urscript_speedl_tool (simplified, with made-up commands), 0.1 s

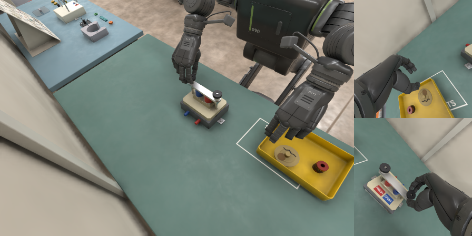R -8 460 476, 1 100 0, -51 1 -86, 24, tips 15 26 124, 24 66 125, 6 65 125, -10 41 66, -21 40 59. L 208 439 236, 0 100 0, 72 0 69, 34, tips 15 -22 125, 23 -71 126, 7 -72 126, -10 -40 66, -21 -39 59. Base. Camera 606, -11 83 55, 99 13 0

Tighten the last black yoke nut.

right: speedl(in_tool([0.010, 0.007, 0.004, 0.02, 0.02, 2.00]), a=5)
right: rq_move(233)
right: set_thumb([-0.007, -0.015, -0.001])
right: set_index([0.000, 0.000, 0.000])
right: set_middle([0.000, 0.000, 0.000])
right: set_ring([0.000, 0.000, 0.000])
right: set_little([0.000, 0.000, 0.000])
left: speedl(in_tool([0.000, 0.000, 0.000, 0.00, 0.00, 0.00]), a=5)
left: rq_move(163)
left: set_thumb([0.000, 0.000, 0.000])
left: set_index([0.000, 0.000, 0.000])
left: set_middle([0.000, 0.000, 0.000])
left: set_ring([0.000, 0.000, 0.000])
left: set_little([0.000, 0.000, 0.000])
set_base([0.000, 0.000, 0.00])
